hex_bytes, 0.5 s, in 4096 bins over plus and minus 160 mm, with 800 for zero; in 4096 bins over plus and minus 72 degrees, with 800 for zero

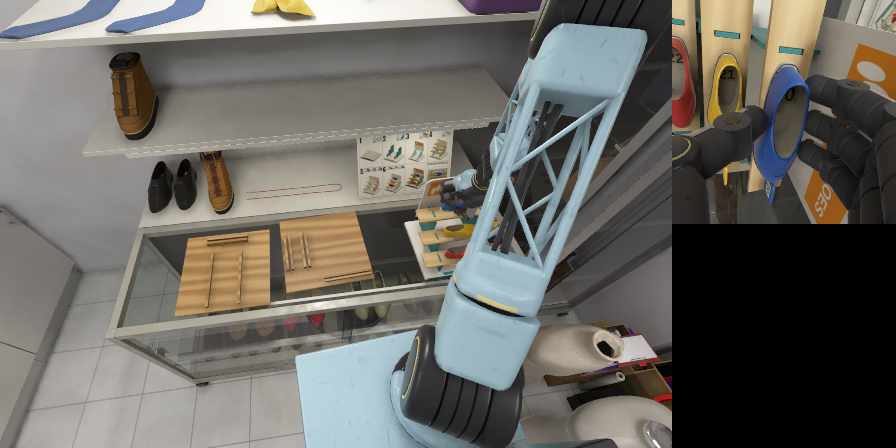R 404 799 683, -4 94 35, -28 -35 89, 27, tips 0 -25 175, 30 23 177, 0 25 178, -30 23 177. Base. Head -12 53. Camera 1961, 0 80 60, 100 0 0

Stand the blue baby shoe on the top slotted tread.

6F27FD9E37F680380DEB8800800800800800800800800800800800800800800800800800
